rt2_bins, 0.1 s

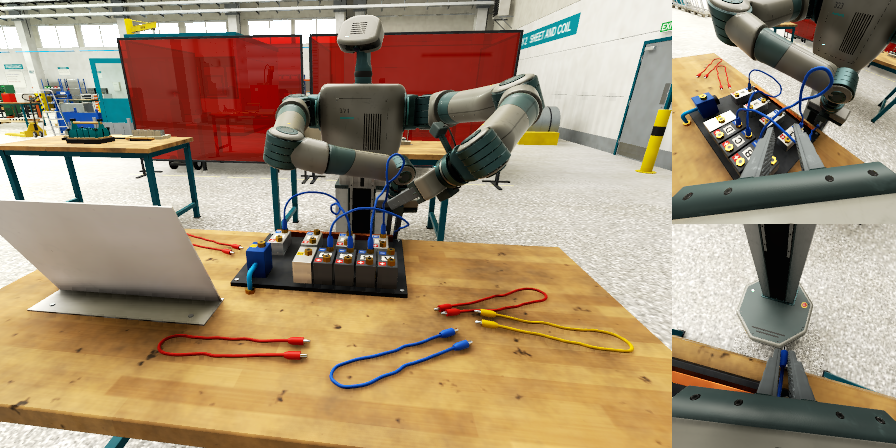R 314 125 863, -34 -5 -94, -14 99 0, 13. L 597 130 1076, -66 -51 -55, -72 65 26, 34. Base. Camera 1429 88 1327, -93 -12 -36, -13 99 0

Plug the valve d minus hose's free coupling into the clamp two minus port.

0 128 128 134 128 128 128 254 128 128 128 128 128 128 187 128 128 128
